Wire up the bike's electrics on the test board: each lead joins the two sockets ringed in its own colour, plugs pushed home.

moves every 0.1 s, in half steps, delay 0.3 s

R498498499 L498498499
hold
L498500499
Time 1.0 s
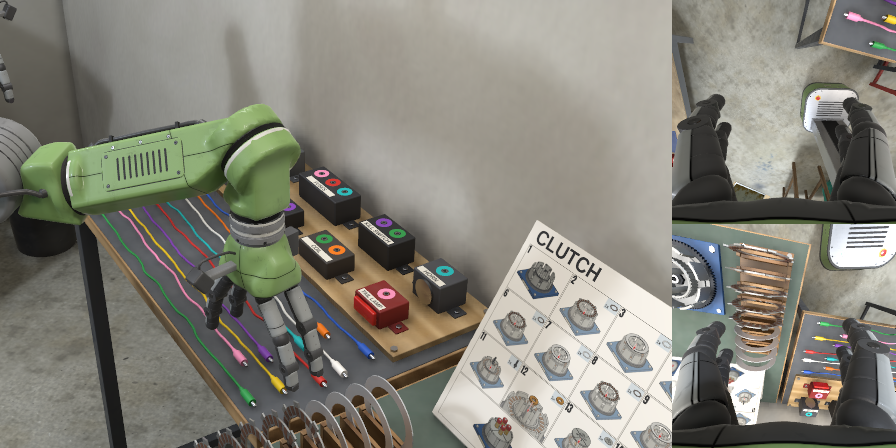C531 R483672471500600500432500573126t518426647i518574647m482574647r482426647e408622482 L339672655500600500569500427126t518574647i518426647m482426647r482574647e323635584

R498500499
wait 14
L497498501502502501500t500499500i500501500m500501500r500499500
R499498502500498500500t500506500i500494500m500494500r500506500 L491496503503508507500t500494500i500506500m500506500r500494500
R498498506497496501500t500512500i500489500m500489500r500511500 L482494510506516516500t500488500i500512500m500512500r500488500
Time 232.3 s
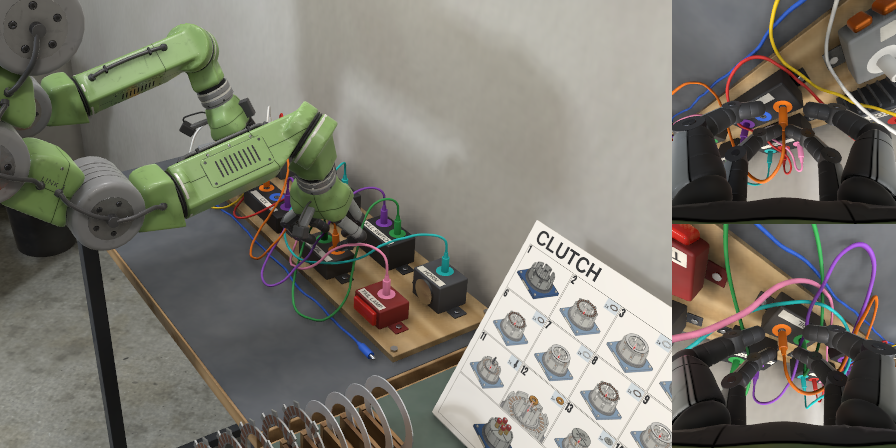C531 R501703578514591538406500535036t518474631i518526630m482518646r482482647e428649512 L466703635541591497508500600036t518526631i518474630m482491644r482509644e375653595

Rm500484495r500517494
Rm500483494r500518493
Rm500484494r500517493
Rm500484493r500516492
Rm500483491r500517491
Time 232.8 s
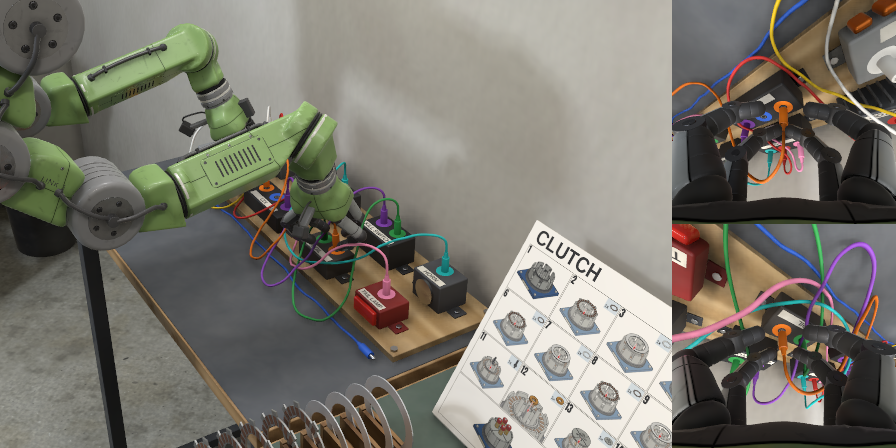C531 R501703578514591538406500535036t518474631i518526630m482516646r482485646e428649512 L466703634541591497508500600036t518526631i518474630m482491644r482509644e375653595

hold
hold
hold
hold
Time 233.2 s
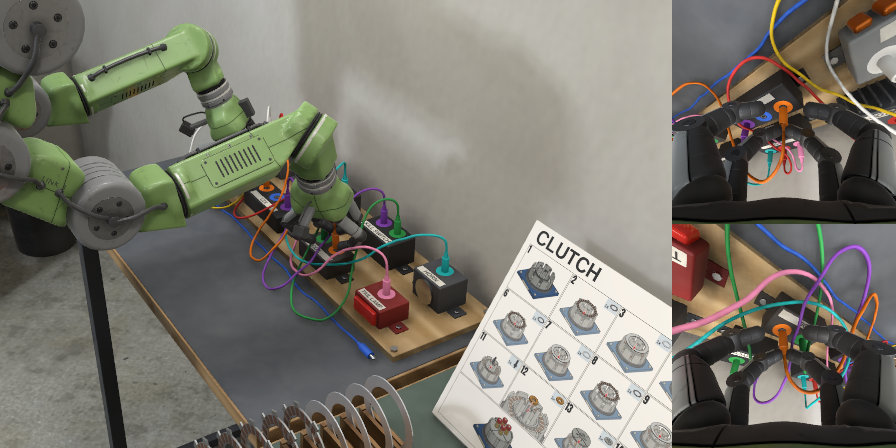C531 R501703578514591538406500535036t518474631i518526630m482509644r482491644e428649512 L466703634541591497508500600036t518526631i518474630m482491644r482509644e375653595

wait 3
R496498500
hold
hold
R499508497 L497506498
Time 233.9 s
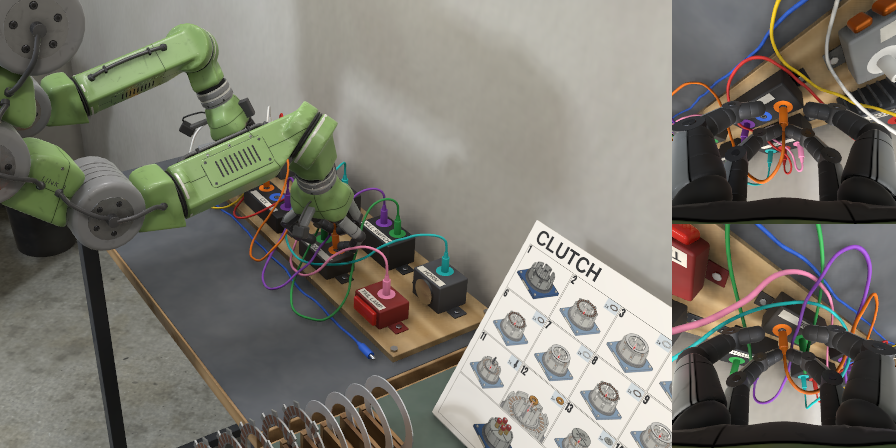C531 R501703578514591538406500535036t518474631i518526630m482508644r482491644e428649512 L466703634541591497508500600036t518526631i518474630m482491644r482509644e375653595

R499518497 L497514498
R498522496 L495518497
R495526497 L495522497499500502500
R495528497 L497526498
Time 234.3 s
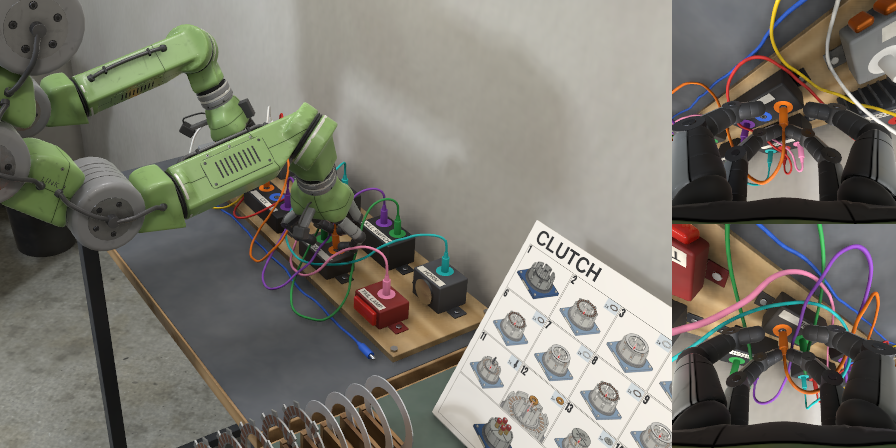C531 R501703578514591539406500535036t518474631i518526630m482508643r482491643e428650512 L466703634541591497508499600036t518526631i518474630m482491644r482509644e375653595

R495532497 L496530500
R495536497 L496530500
R493540496 L495532497
R494534498 L495532497
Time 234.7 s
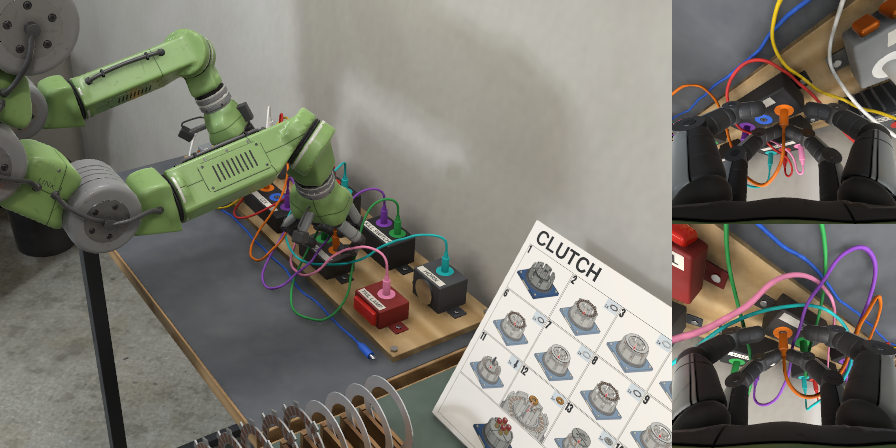C531 R501704578516590540406501535036t518474631i518526630m482508642r482491643e427650512 L466705634543590497508499600036t518526631i518474630m482491643r482509643e375653595

hold
R494532498
hold
hold
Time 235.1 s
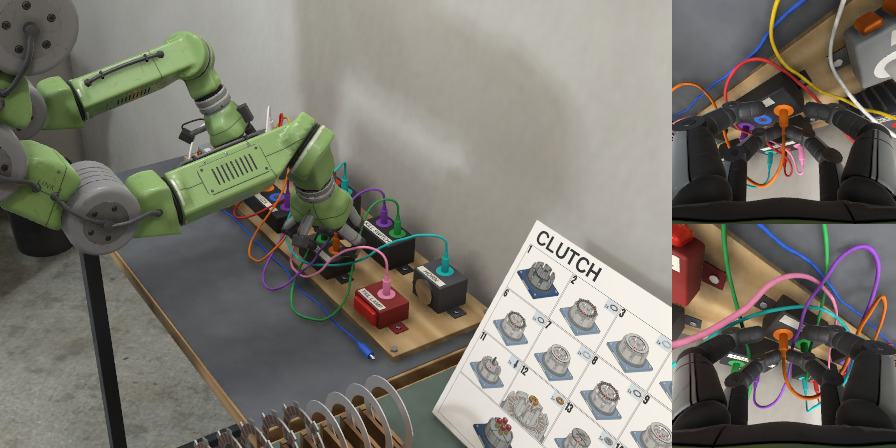C531 R502705578516590541406501535036t518474631i518526630m482508642r482491642e427651512 L466705634544590498508499600036t518526631i518474630m482491642r482509643e374654595

R495524497 L495522497
R495516497 L497514498
R495508497 L496508500
R495502497 L496500500
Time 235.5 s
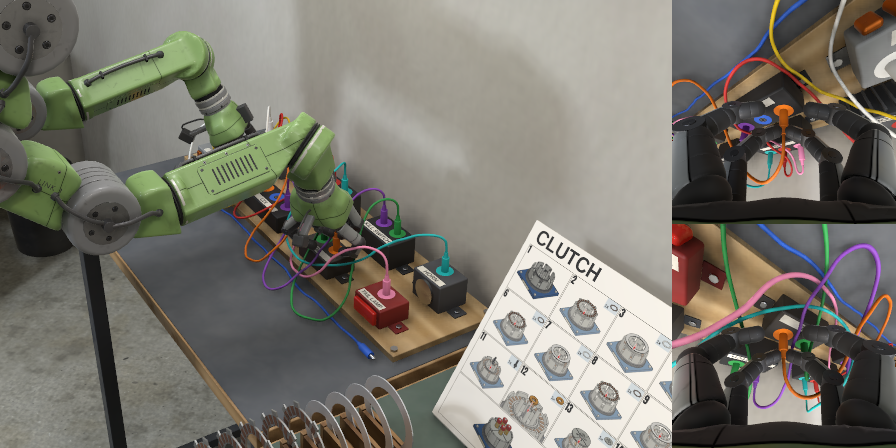C531 R502705578516590541406501535036t518474631i518526630m482508642r482490642e427651512 L466705634544590498508499600036t518526631i518474630m482491642r482509643e374654595

R497502498
L497502498
hold
hold
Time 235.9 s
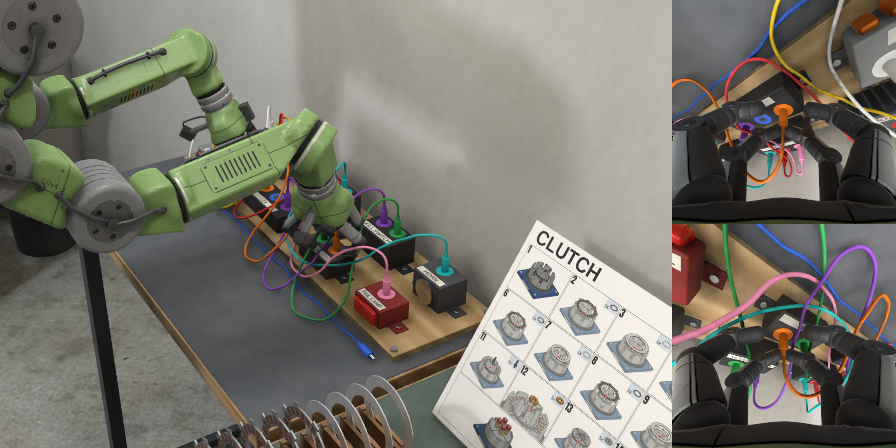C531 R502705578515591539406500535036t518474631i518526630m482508642r482491643e428650512 L466705634542591497508500600036t518526631i518474630m482491643r482508643e375653595

Lm500491499r500509499
Lm500492498r500508498
Lm500492498r500508498
Lm500492501r500508501
Lm500497503r500503503
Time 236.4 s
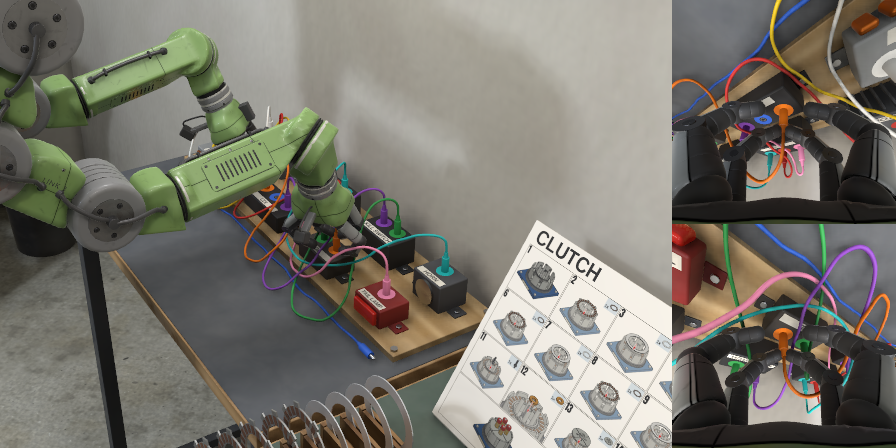C531 R502705578514591539406500535036t518474631i518526630m482508643r482491643e428650512 L466705634541591497508500600036t518526631i518474630m482489642r482510642e375653595

Lm500502503r500499503
Lm500504503r500497503
Lm500502502r500498502
Lm500501502r500499502
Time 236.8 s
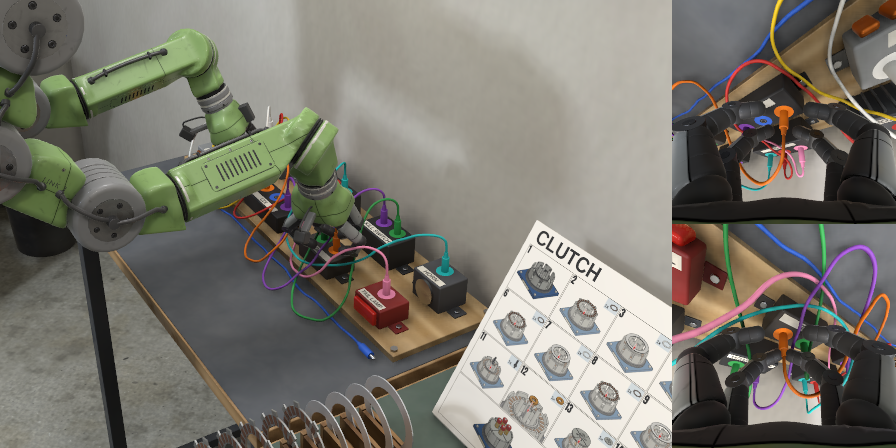C531 R502705578514591539406500535036t518474631i518526630m482508643r482491643e428650512 L466705634541591497508500600036t518526631i518474630m482481643r482519643e375653595

Lr500500501
Lm500500501
hold
Rm500504500r500499499
Rm500510500r500492498
Rm500509499
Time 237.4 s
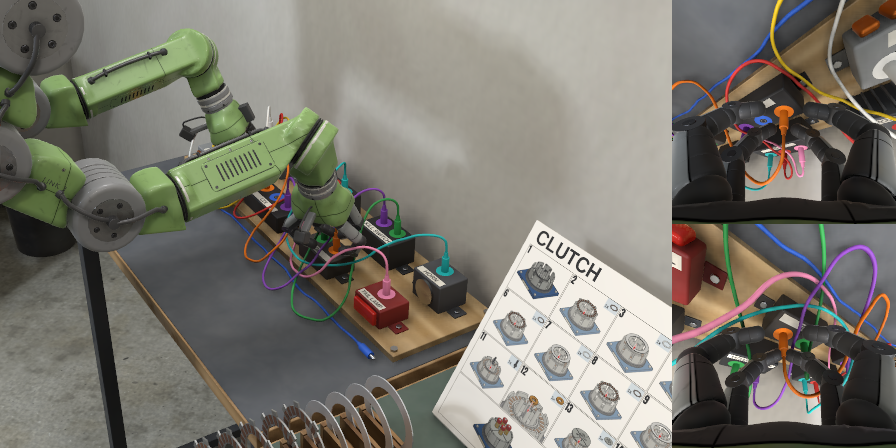C531 R502705578514591539406500535036t518474631i518526630m482508643r482491643e428650512 L466705634541591497508500600036t518526631i518474630m482484646r482516646e375653595

Rm500511500r500492498
Rm500505502r500493501
Rm500501504r500498504
Rm500497503r500504503
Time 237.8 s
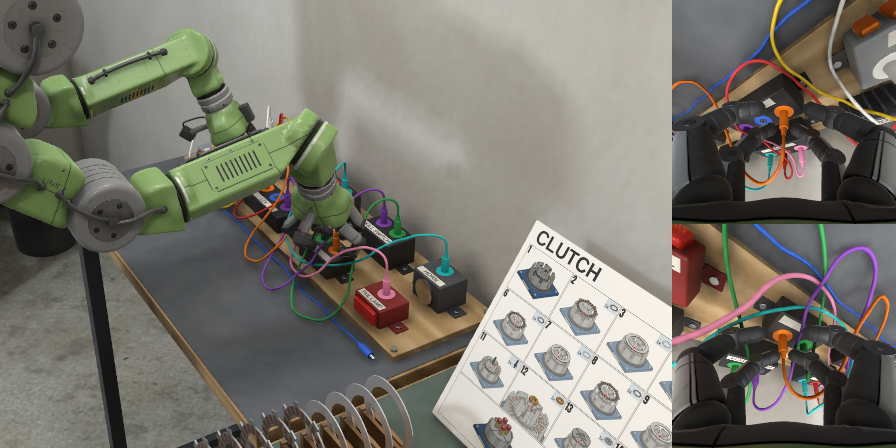C531 R501705578514591538406500535036t518474631i518526630m482514642r482486641e428650512 L466705634541591497508500600036t518526631i518474630m482483647r482516646e375653595

Rm500498503r500505503
Rr500503502
Rm500500501r500500502
hold
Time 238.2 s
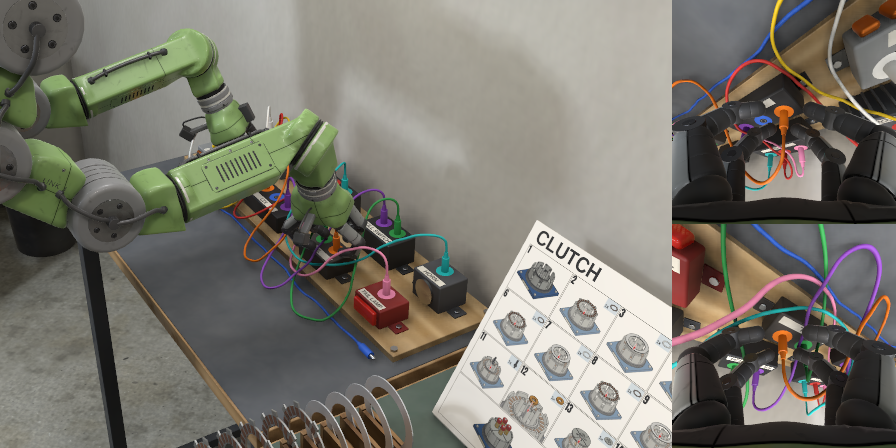C531 R501705578514591538406500535036t518474631i518526630m482518645r482481644e428650512 L466705634541591497508500600036t518526631i518474630m482483647r482516646e375653595

hold
hold
R495488497 L497488498
R493472496 L493472496
R488454492498500499500 L487454494502500501500
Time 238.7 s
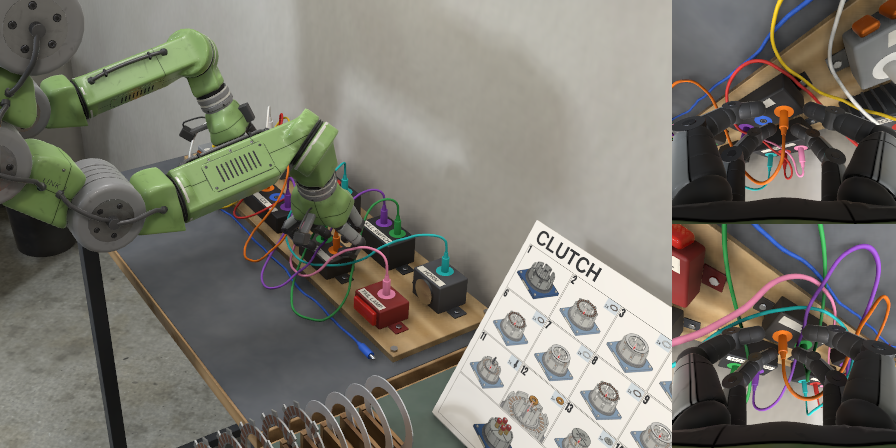C531 R501705578514591538406500535036t518474631i518526630m482517646r482483646e428650512 L466705634541591497508500600036t518526631i518474630m482483647r482516646e375653595

R486440489497498498500 L484440492502502504500
R483436478489490495500 L477436492508510510500
R482438469478484493500 L470442495516518515500
R485448460469478490500 L463452498524524522500
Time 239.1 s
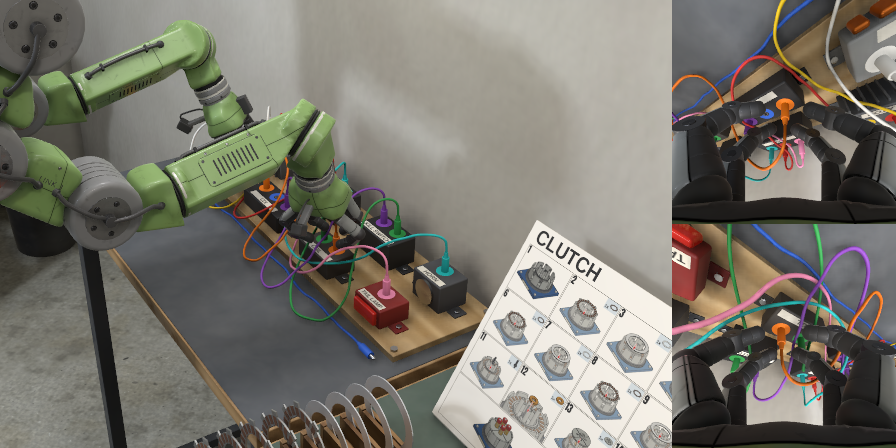C531 R500700577514591538406500535036t518474631i518526630m482517646r482483646e427649511 L465700634541591498508499600036t518526631i518474630m482483647r482516646e374652595

R491462451462472485500 L458464502528528527500
R502478444459470486500 L460476515531532529500
R513490442458470488500 L460488526533532530500
R520498439457468485500e506496506 L460498534533532530500e507510500
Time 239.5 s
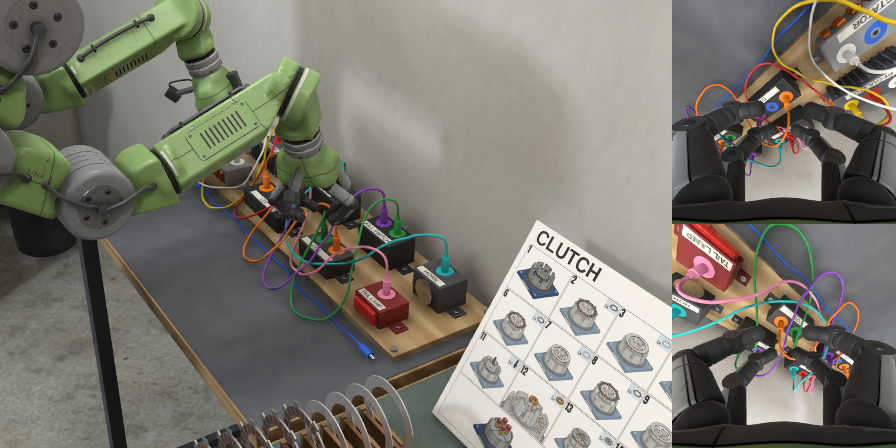C531 R497687571516595526403510524036t518474631i518526630m482517646r482483646e425644511 L458687633531595504520489597036t518526631i518474630m482483647r482516646e374648594

R524504437457468485500e499510502 L460504536531532529500e504508500
R524504437457470485500 L459504538531530529500
R524502437459470483500 L459506538533530530500
R521506440459470483500 L462510537534532529500
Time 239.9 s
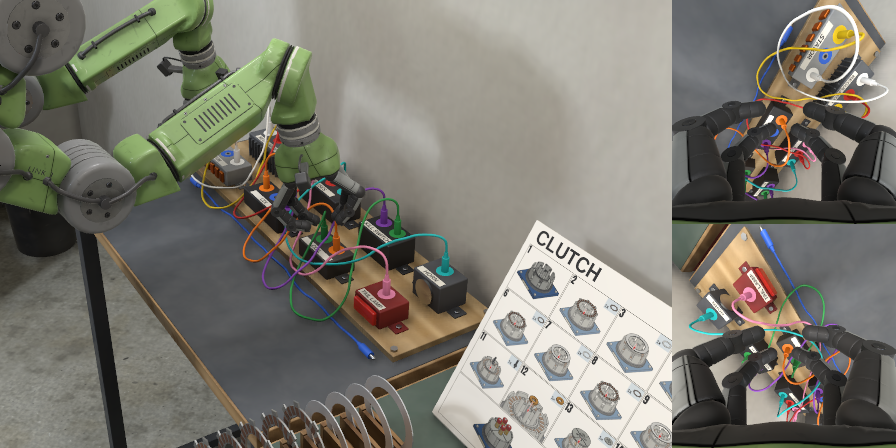C531 R500684557524597501403524495036t518474631i518526630m482517646r482483646e425643512 L449684639513597522546475585036t518526631i518474630m482483647r482516646e375648593

R523512441459470483500 L466516535534532529500
R522520450459470483500 L473526528531530529500
R520532458459470483500 L482536521531530529500
R517548466459470483500 L487546518534532529500
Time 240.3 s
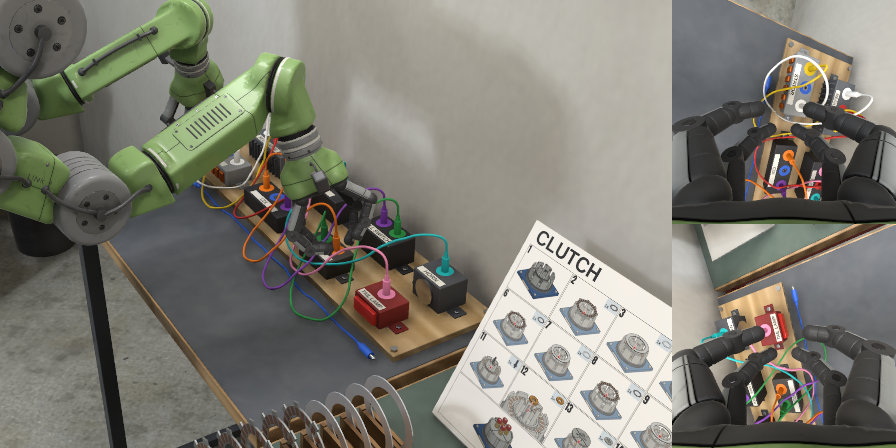C531 R506685543538590479411529465036t518474631i518526630m482517646r482483646e423647510 L440686648499590543571470564036t518526631i518474630m482483647r482516646e372651592

R516558475459470483500 L491552514534532529500
R513560480459468483500 L494556510532532528500
R510562485460468484500 L495556508532532528500
R505562492465472485500 L495554504531530527500
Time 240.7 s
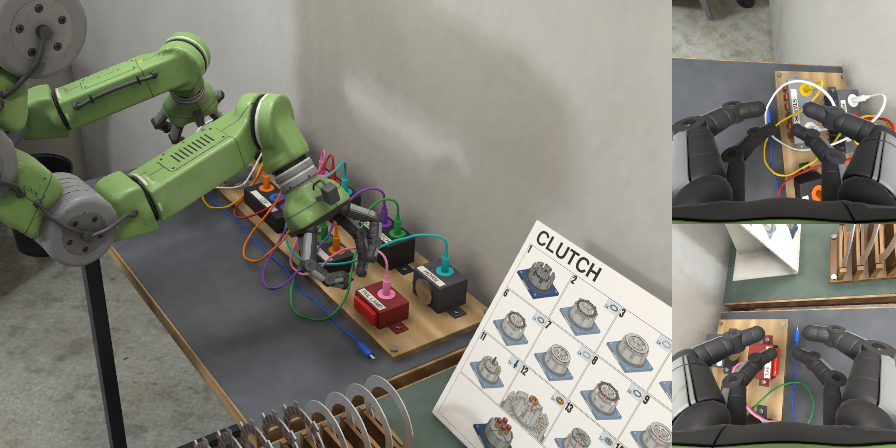C531 R511692533554576463425523438036t518474631i518526630m482517646r482483646e419653507 L435693654493576565589476538036t518526631i518474630m482483647r482516646e367656589

R499558497468476487500 L498552499528528523500
R497544501476480489500 L499542497523522517500
R496530502485486493500 L499528497514514511500
R497514501493494496500 L499512497506506506500
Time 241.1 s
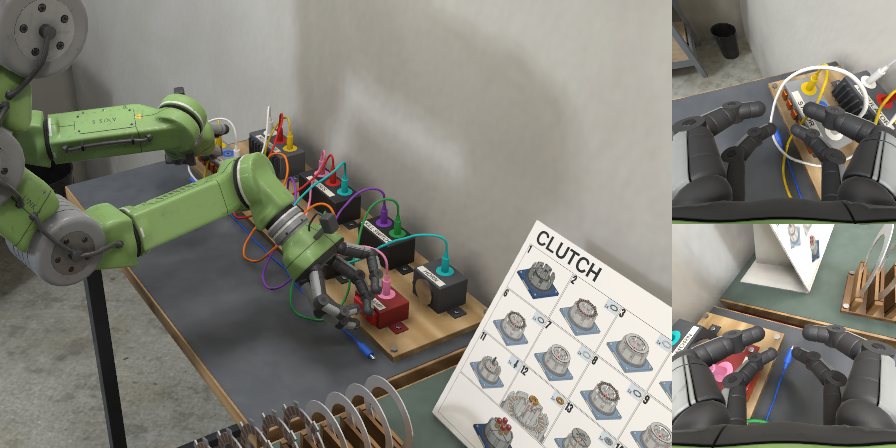C531 R514704530571556457443509418036t518474631i518526630m482517646r482483646e415658504 L435705657496557582599491511036t518526631i518474630m482483647r482516646e363661588

R498504499498498499500 L498502499502502501500
hold
hold
hold
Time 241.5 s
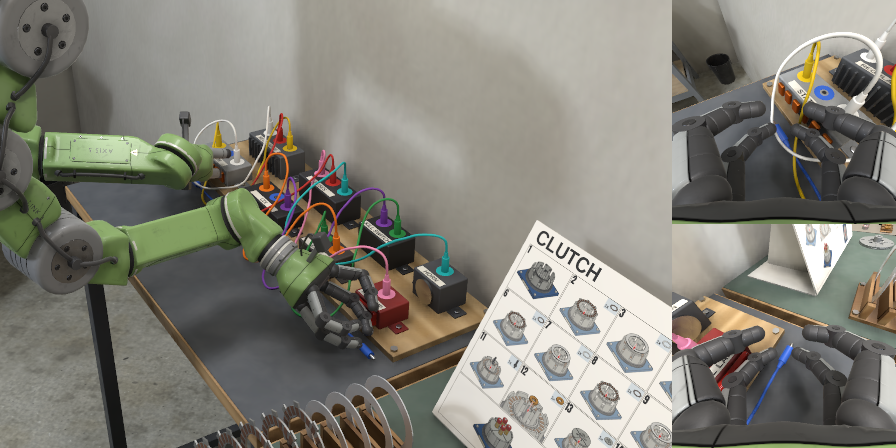C531 R514711530578546458452500412036t518474631i518526630m482517646r482483646e414660503 L435711656500547588600500499036t518526631i518474630m482483647r482516646e362662587

hold
hold
hold
R501498498
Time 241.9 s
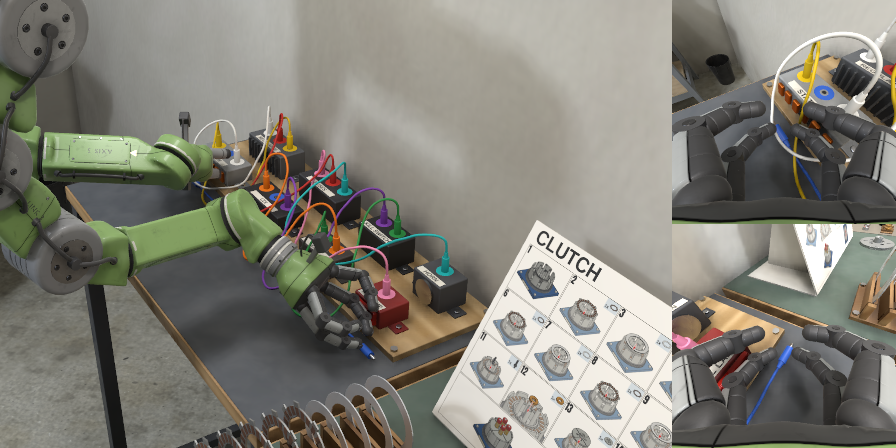C531 R514711530578547458453500412036t518474631i518526630m482517646r482483646e414660503 L435711656501547588600500499036t518526631i518474630m482483647r482516646e361662587

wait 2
R498500499
L499502497
R499508502500496500500 L500510493500492500500
R498516503500492500500 L499516487500486500500
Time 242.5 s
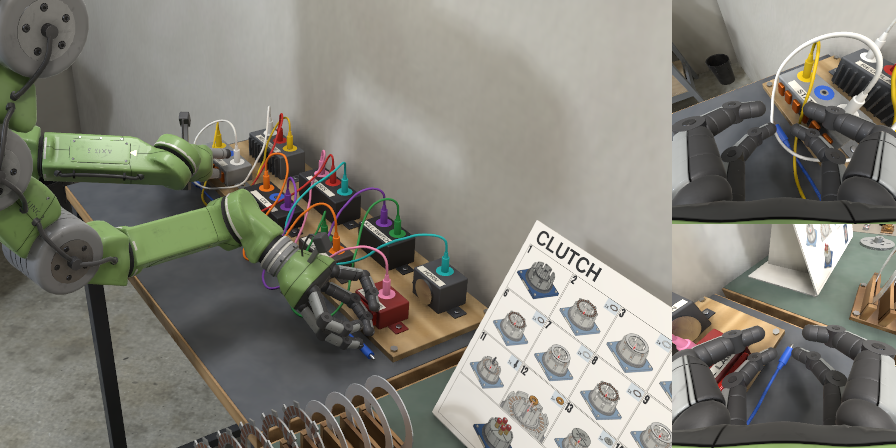C531 R515711530578547458453500412036t518474631i518526630m482517646r482483646e414660503 L435711656501547588600500499036t518526631i518474630m482483647r482516646e361662587

R496518502500498500500 L498514489500486500500
R494514498500510500500 L495512492500484500500
R483508496500536500500 L489510488500466500500
R474506496498558499500 L484508480502444501500
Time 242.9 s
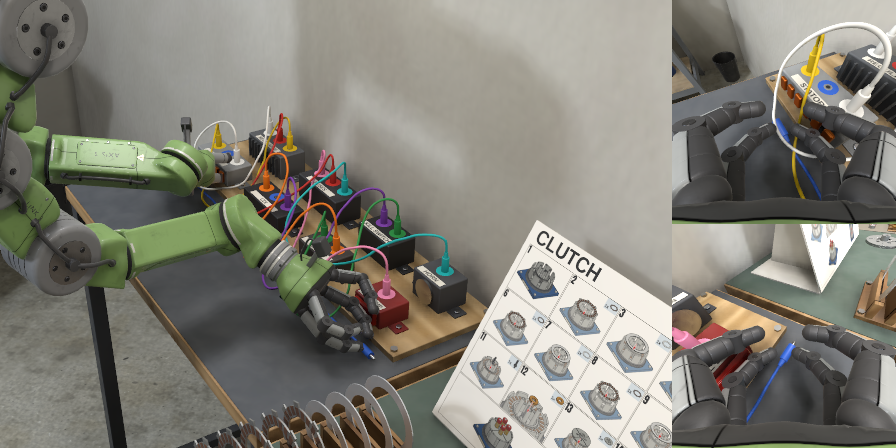C531 R514713530579547460455500411036t518474631i518526630m482517646r482483646e414661502 L435713655495547588600500506036t518526631i518474630m482483647r482516646e364663588

R473504497497568498500 L488504478503434502500
R475502498497568498500 L490502479505436503500r500498500
R474498496495556497500r500501500 L486500481504452505500r500495499
R477496492494540498500 L481498485502472504500r500492498
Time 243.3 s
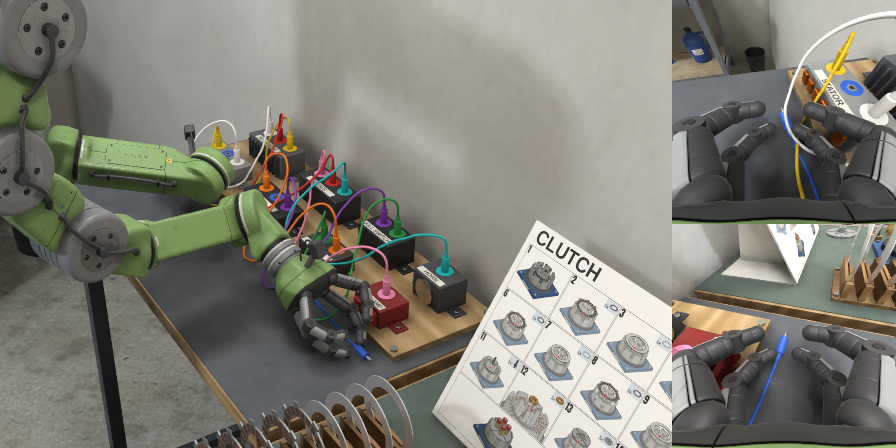C531 R510715529564545438430500428036t518474631i518526630m482517646r482483646e421661510 L432715651468546583593499536036t518526631i518474630m482483647r482518647e376662589

R488496490496524500500 L481500497502484504500r500488497
R502498489497514498500 L486502508501490503500r500487496
R507502493 L495506508r500488496
R506506499 L500508504r500493498
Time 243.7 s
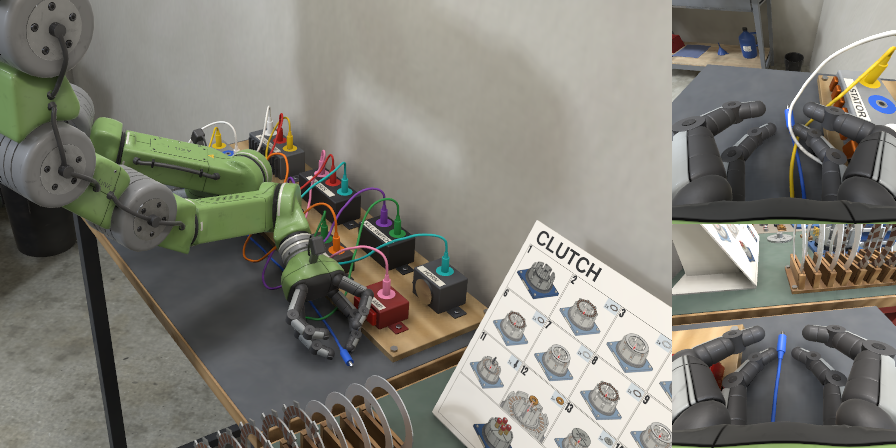C531 R505716527538542418409500458036t518474631i518526630m482517646r482484646e433658525 L429715648444541572578499562036t518526631i518474630m482483647r482518647e393659592

L499506502500500500500r500500501
Rm500499500 L497504501r500508502
Rm500498500r500498501 Lr500514503
Rm500497500 Lr500514503
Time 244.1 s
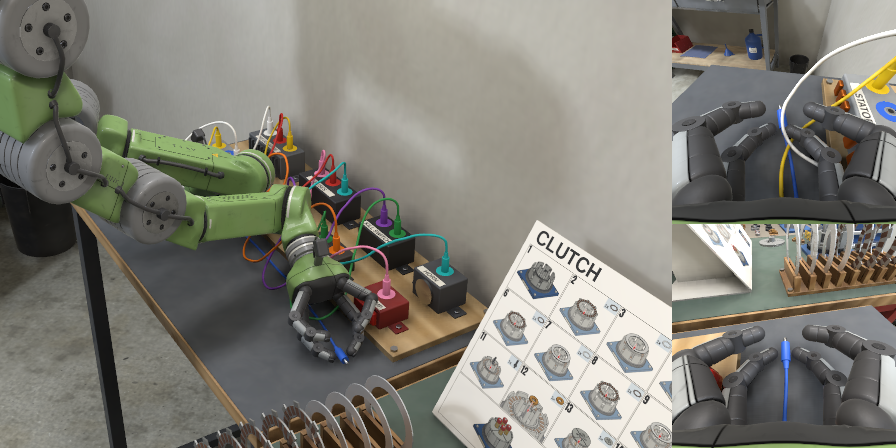C531 R506716526535540415408500461036t518474631i518526630m482517647r482485646e437657528 L428716650441541570576500565036t518526631i518474630m482483647r482509645e396658594

Rm500496500r500497501 Lr500505501
Lr500499500
Rr500497501 Lr500496500
Lm500499500r500495500
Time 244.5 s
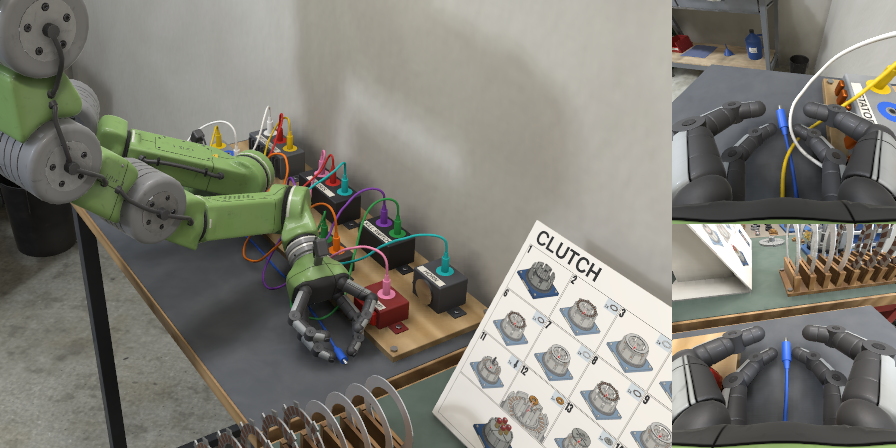C531 R506716526535540416408500461036t518474631i518526630m482516647r482484647e437657528 L428716650441541570576500565036t518526631i518474630m482484646r482519647e396658594

Lm500499500r500494499
Lr500493499
Lr500493498
hold
